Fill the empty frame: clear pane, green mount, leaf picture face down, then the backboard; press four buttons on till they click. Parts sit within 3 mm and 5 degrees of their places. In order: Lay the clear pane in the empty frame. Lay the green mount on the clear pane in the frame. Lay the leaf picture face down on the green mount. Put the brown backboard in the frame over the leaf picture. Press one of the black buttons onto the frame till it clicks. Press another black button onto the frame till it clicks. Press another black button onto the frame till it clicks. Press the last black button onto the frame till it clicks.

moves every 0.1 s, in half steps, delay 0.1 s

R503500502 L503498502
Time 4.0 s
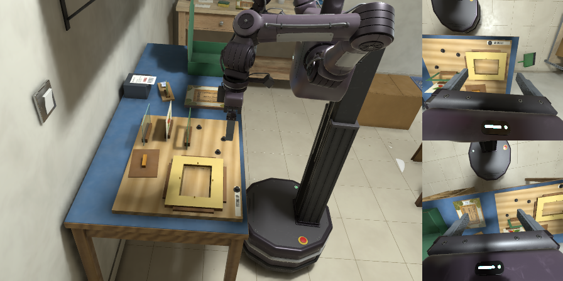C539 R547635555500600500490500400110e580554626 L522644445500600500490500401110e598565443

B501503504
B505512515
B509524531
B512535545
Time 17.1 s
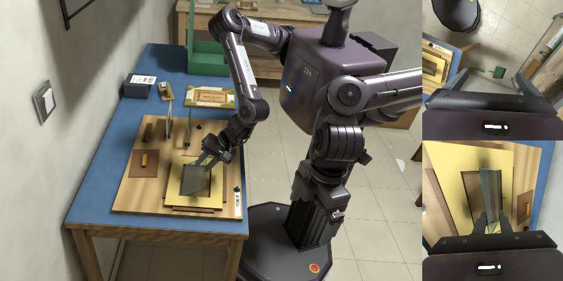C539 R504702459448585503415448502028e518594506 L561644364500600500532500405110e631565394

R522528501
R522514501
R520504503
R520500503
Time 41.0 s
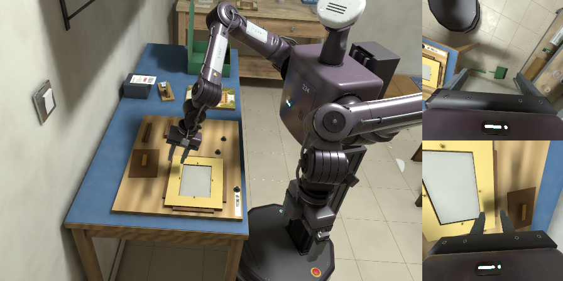C539 R475701470477597500403477498034e514598533 L558657362500600500528500404110e629578389

R410504533501494476500e473562500
R413504532500496477500e482558474
R421504528500496480500e493552447
R440500520499496484500e499550442
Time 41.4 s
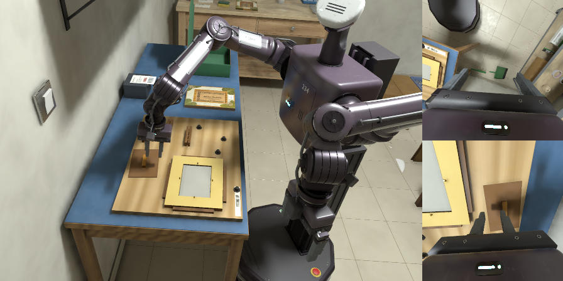C539 R455703477496600500400496495034e510610528 L558657362500600500528500404110e629578389

R463496512499498492500e502542451
R484498508
R496498505500500500500
hold
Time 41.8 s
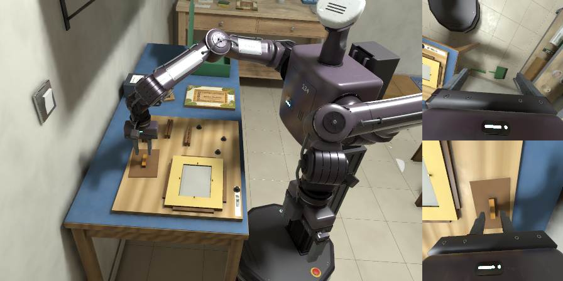C539 R450703478501600500400501494034e510616523 L558657362500600500528500404110e629578389

hold
R502510504
R504526505
R504538505
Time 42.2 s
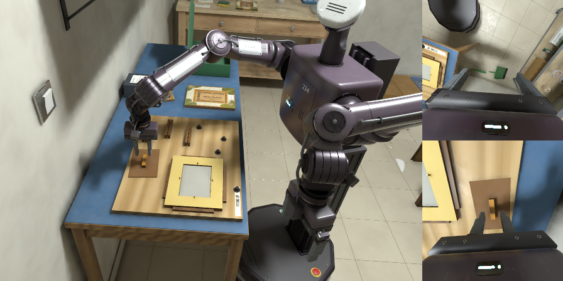C539 R450707478500600500400500494034e509617523 L558657362500600500528500404110e629578389

R505542504500502503500
R503532502
R503520502500500500500
R503508502
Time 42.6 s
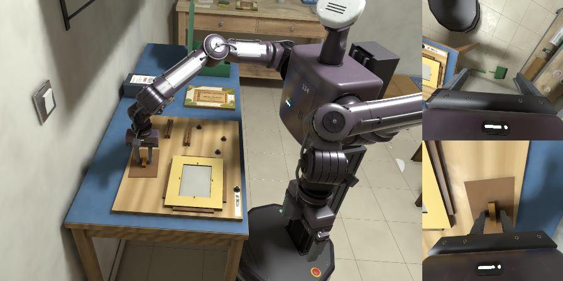C539 R450713478500600500400500494034e509621523 L558657362500600500528500404110e629578389

hold
R502498504500500500466
hold
hold
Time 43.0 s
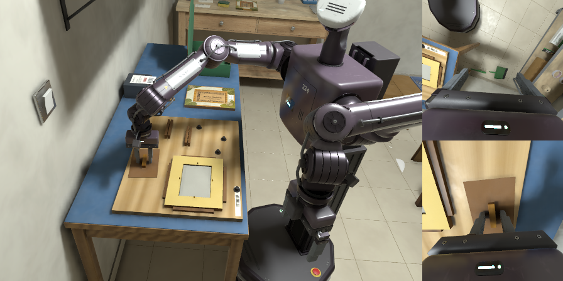C539 R450713478500600501400500494034e509621523 L558657362500600500528500404110e629578389

hold
hold
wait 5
R505500504
hold
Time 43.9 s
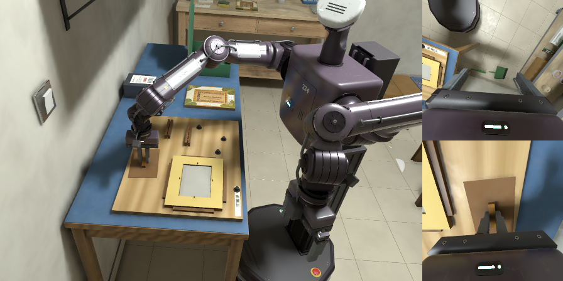C539 R450713478500600501400500494013e509621523 L558657362500600500528500404110e629578389

R504500505
hold
hold
R503484502
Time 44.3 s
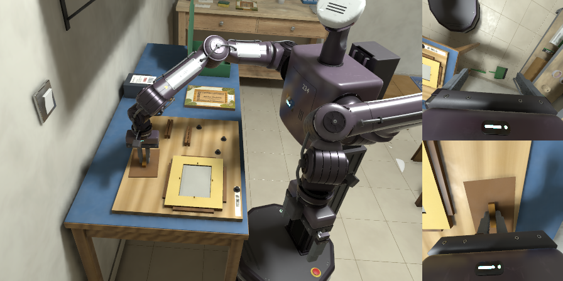C539 R450713478500600501400500494013e509621523 L558657362500600500528500404110e629578389

R506468502
R522452494
R544450485500502500500
R570466473500504500500
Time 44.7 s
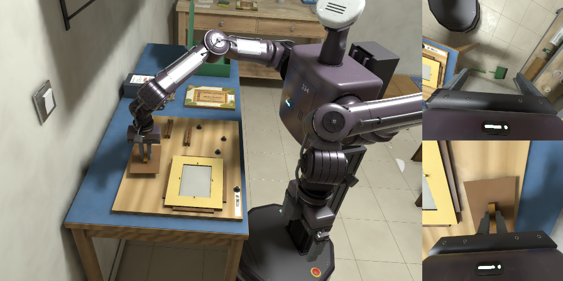C539 R455705476500600500400500495013e509614526 L558657362500600500528500404110e629578389

R589488465500506500500e497490520
R596498459500506500500
R597500458500506500500
R597498458500506500500
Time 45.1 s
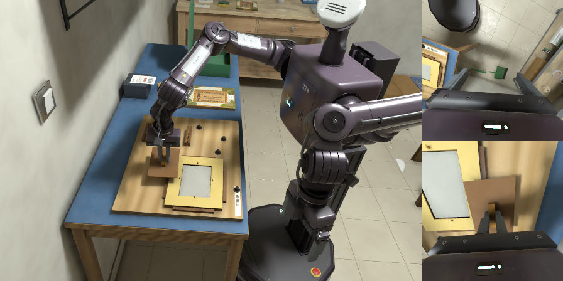C539 R475703467499600501400499499013e509612530 L558657362500600500528500404110e629578389

R595498457e507490480
R593500460500504497500e512484471
R587504465500506497500
R558512476500504500500
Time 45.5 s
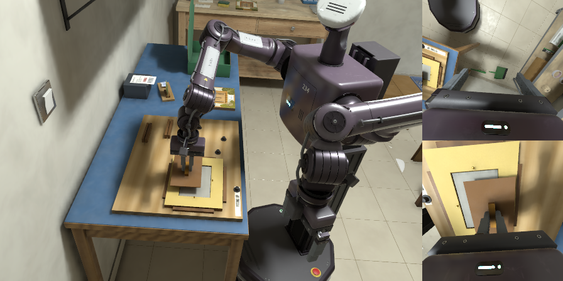C539 R495704458500600501400500503013e510609526 L558657362500600500528500404110e629578389

R531518488
R512512497
R504502501
hold
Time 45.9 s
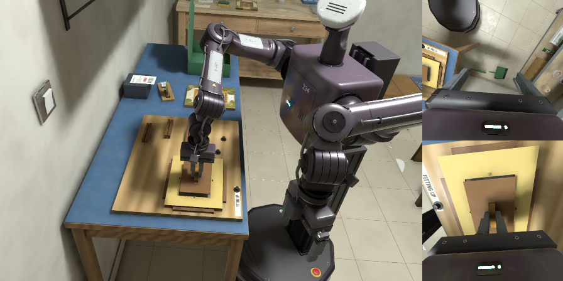C539 R499706456500600501400500503013e510611524 L558657362500600500528500404110e629578389

hold
hold
hold
R499498502
hold
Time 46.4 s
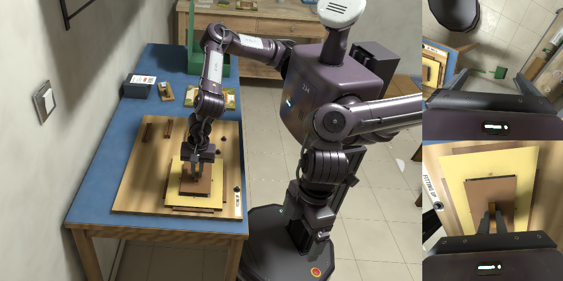C539 R499706456500600501400500503013e511611524 L558657362500600500528500404110e629578389

hold
hold
R502506501
R500516500498500499500
R500520500
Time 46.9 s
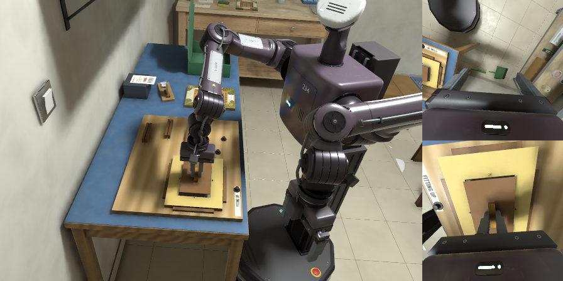C539 R499707455500600501400500503013e510612524 L558657362500600500528500404110e629578389

R500516503
R503508502
R503502502
hold
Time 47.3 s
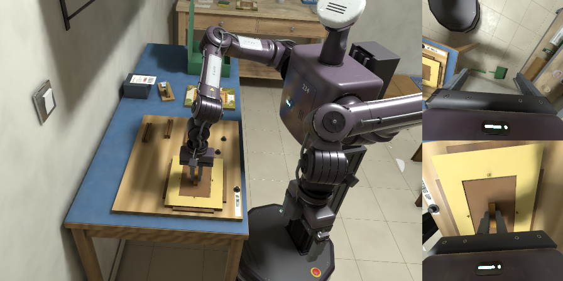C539 R499710455500600501400500504013e510613524 L558657362500600500528500404110e629578389

hold
R500498503500500500510
R500498503500500500507
hold
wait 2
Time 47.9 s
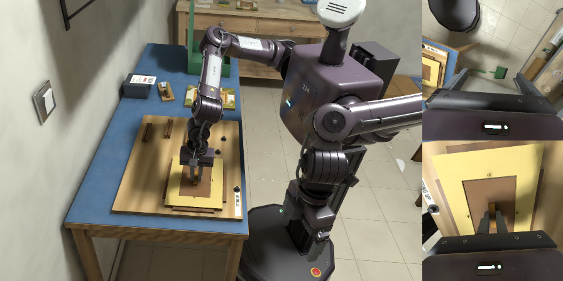C539 R499710455500600501400500503020e510613524 L558657362500600500528500404110e629578389

hold
R502496501
R502484501
R504470508
R516462532500498500500
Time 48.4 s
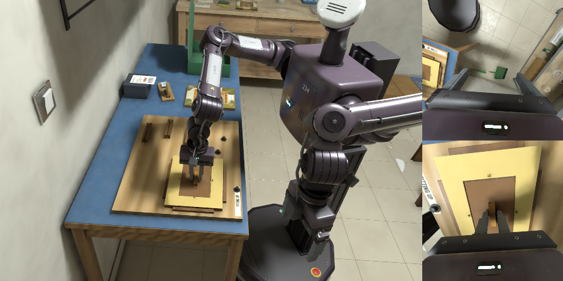C539 R499707456500600501400500503020e510612525 L558657362500600500528500404110e629578389

R530464560500496500500
R539482582499492502500
R543498595500492500500
R547504598498492499500
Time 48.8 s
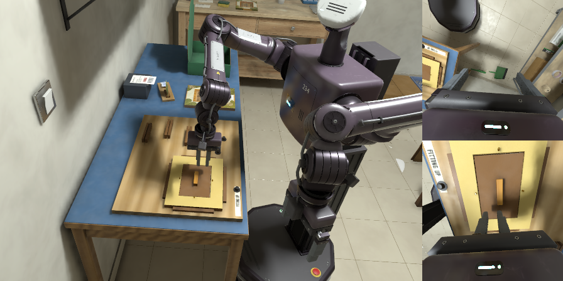C539 R506703472500600500400500499020e508608542 L558657363500600500528500404110e629578389

R548506596500492500500
R546506595501492498500e510494580
R544506588501492498500
R533504565500494500500
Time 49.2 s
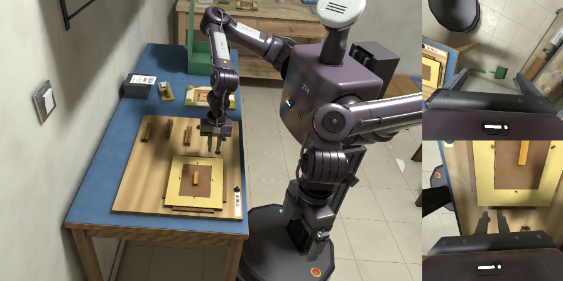C539 R516704492500600500400500492020e510607561 L558657362500600500528500404110e629578389

R520502543500496500500
R509500522
R502500507
hold
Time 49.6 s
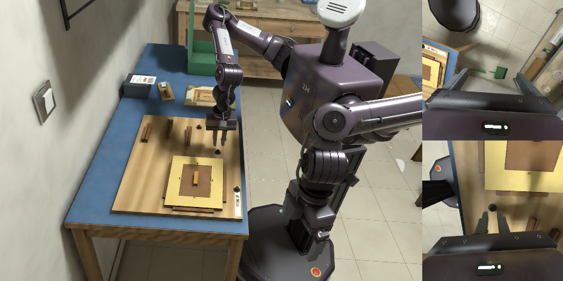C539 R519705498500600499400500491020e511608566 L558657362500600500528500404110e629578389

hold
R502512501
R502524501
R502534501501500498500
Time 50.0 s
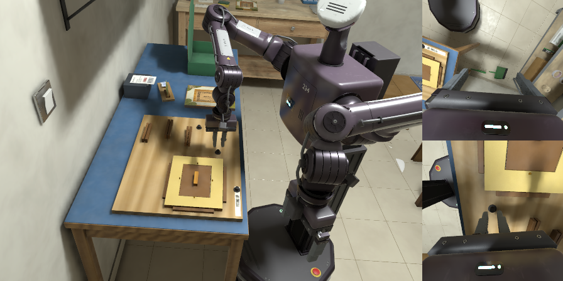C539 R519707497500600500400500491020e510609565 L558657362500600500528500404110e629578389

R502538501
R502532501
R502518501
R503508502
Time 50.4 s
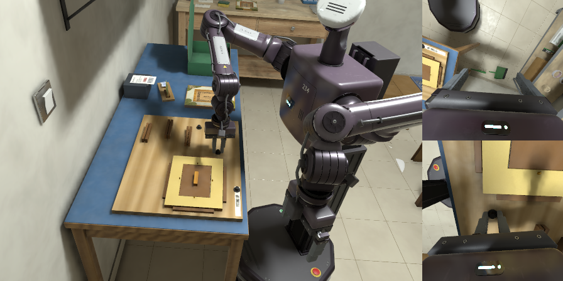C539 R519714497501600500400501491020e509613563 L558657362500600500528500404110e629578389

hold
hold
R500500503500498500480
hold
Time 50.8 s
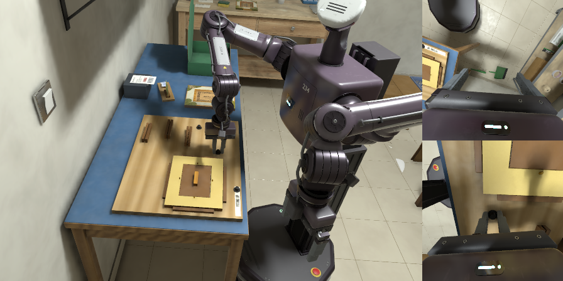C539 R519714497500600500401500490020e509613563 L558657362500600500528500404110e629578389

hold
hold
hold
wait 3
R502486501
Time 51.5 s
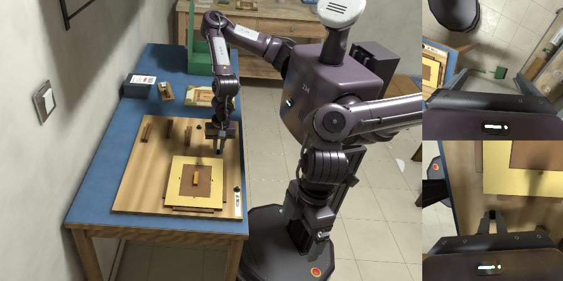C539 R519714497500600500401500490013e509613563 L558657362500600500528500404110e629578389

R500470500
R490454487
R474448471
R453464449e498478453
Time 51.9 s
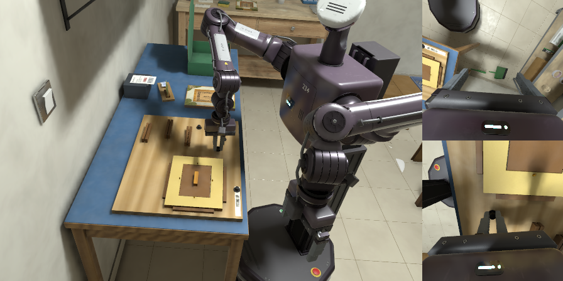C539 R516705494500600500401500490013e510608562 L558657363500600500528500404110e629578389

R438488433e492490434
R434502428
R441506435
R461512458
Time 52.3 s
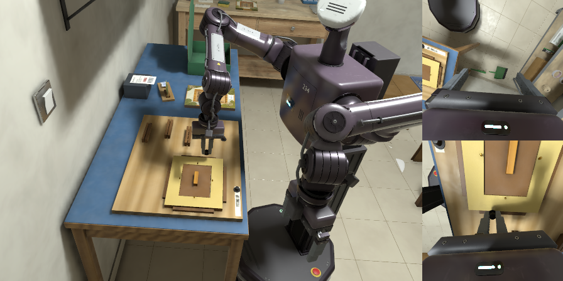C539 R504704480501600501401501490013e508608547 L558657362500600500528500404110e629578389

R483520482
R495514496
hold
hold
